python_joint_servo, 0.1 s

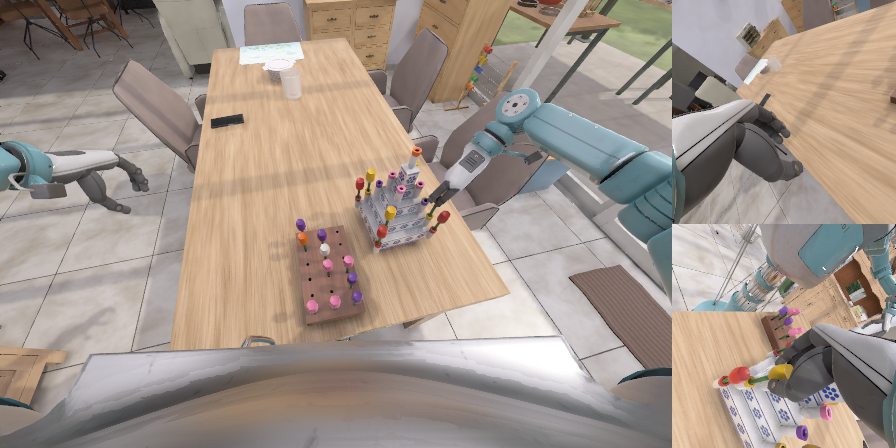R joints 71 48 -72 69 114 -90 -113, 470 -287 223, 11 10 -99, -61 79 1, 21, tips 16 28 124, 21 64 126, 3 63 126. L joints 52 93 -52 123 71 -52 32, 419 401 319, 0 0 -100, -99 10 0, 41, tips 15 -19 124, 21 -75 126, 4 -75 125. Torso joints 389. Base. Head -2 57. Camera 112 -2 671, 54 -2 -84, -4 -100 0
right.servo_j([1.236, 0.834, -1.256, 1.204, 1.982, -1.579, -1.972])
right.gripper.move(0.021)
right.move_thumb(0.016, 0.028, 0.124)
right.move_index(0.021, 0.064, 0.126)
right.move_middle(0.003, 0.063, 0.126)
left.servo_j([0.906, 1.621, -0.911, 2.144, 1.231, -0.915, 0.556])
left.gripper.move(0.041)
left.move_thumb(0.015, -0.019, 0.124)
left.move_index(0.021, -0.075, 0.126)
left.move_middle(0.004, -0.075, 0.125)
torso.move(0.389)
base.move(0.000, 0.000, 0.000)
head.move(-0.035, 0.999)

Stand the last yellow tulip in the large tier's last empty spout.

right.servo_j([1.214, 0.823, -1.257, 1.184, 1.972, -1.563, -1.994])
right.gripper.move(0.005)
right.move_thumb(0.016, 0.036, 0.122)
right.move_index(0.020, 0.061, 0.125)
right.move_middle(0.004, 0.058, 0.124)
left.gripper.move(0.042)
left.move_index(0.021, -0.076, 0.126)
left.move_middle(0.004, -0.076, 0.125)
